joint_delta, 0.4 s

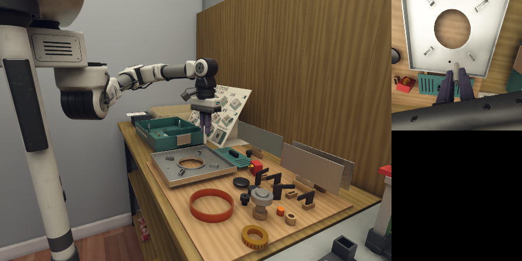R joints -51 98 79 125 77 94 95, 614 -89 988, 0 -2 -100, -16 99 -2, 11. Torso joints 638. Base. Camera 139 -685 1217, 56 78 -29, 81 -58 1

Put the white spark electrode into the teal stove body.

R333483489501507524566490 B500500500
